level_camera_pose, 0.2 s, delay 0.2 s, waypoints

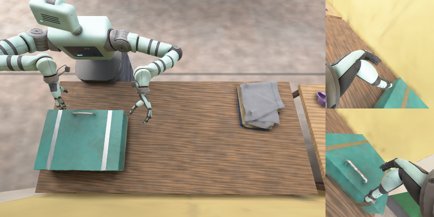R -526 858 352, 1 99 -10, 10 -10 -99, 81, tips 13 -10 103, 18 88 105, 4 90 105. L -130 823 246, -58 35 -74, -82 -24 52, 63, tips 13 -2 105, 18 -77 105, 3 -78 105. Base. Camera 1135, -1 94 33, 100 1 0
R368714338501599490510490401081t500500500i500500500m500500500 L468706311442535426418476552063t500500500i500500500m500500500 B500500500

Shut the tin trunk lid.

R361709343502599486515486402081
